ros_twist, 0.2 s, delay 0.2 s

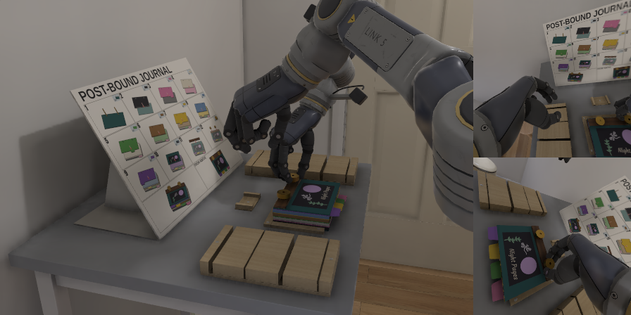R 447 -43 58, 0 1 -100, 70 72 0, 18, tips 15 29 125, 23 62 125, 5 61 126, -10 43 56, -22 42 51. L 462 158 192, 9 -33 -94, -96 -30 1, 26, tips 15 -26 124, 24 -67 125, 6 -68 125, -10 -40 66, -21 -39 59. Base. Camera 280 813 414, 30 -89 -34, -95 -31 -3

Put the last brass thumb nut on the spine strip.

right_twist: {linear: {x: -0.002, y: 0.001, z: -0.005}, angular: {x: -0.01, y: -0.01, z: -2.07}}
right_gripper: {position: 0.003}
right_thumb: {thumb_x: 0.000, thumb_y: 0.000, thumb_z: 0.000}
right_index: {index_x: 0.000, index_y: 0.000, index_z: 0.000}
right_middle: {middle_x: 0.000, middle_y: 0.000, middle_z: 0.000}
right_ring: {ring_x: 0.000, ring_y: 0.000, ring_z: 0.000}
right_little: {little_x: 0.000, little_y: 0.000, little_z: 0.000}
left_twist: {linear: {x: 0.000, y: 0.000, z: 0.000}, angular: {x: 0.00, y: 0.00, z: 0.00}}
left_gripper: {position: 0.026}
left_thumb: {thumb_x: 0.000, thumb_y: 0.000, thumb_z: 0.000}
left_index: {index_x: 0.000, index_y: 0.000, index_z: 0.000}
left_middle: {middle_x: 0.000, middle_y: 0.000, middle_z: 0.000}
left_ring: {ring_x: 0.000, ring_y: 0.000, ring_z: 0.000}
left_little: {little_x: 0.000, little_y: 0.000, little_z: 0.000}
cmd_vel: {linear: {x: 0.000, y: 0.000}, angular: {z: 0.00}}
